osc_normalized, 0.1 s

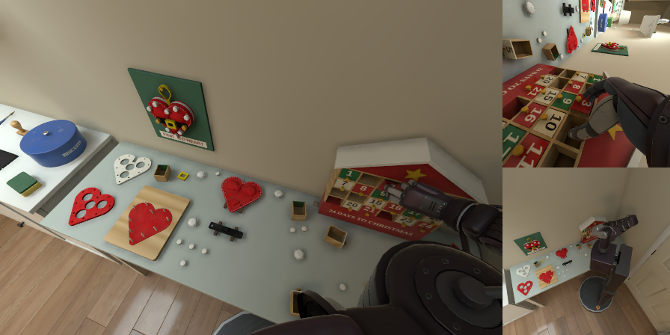R 217 -511 1037, 55 -55 -63, 71 70 1, 60, tips 12 3 105, 20 75 105, 5 76 105, -8 34 56, -18 32 50. Base. Head -26 52. Camera 116 -37 1521, 56 -27 -78, -44 -90 0

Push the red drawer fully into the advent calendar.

[0.013, -0.012, 0.002, -0.004, 0.003, 0.001, -0.51, 0.000, 0.000, 0.000, 0.000, 0.000, 0.000, 0.000, 0.000, 0.000, 0.000, 0.000, 0.000, 0.000, 0.000, 0.000, 0.000, 0.000, 0.000, 0.000, 0.000]
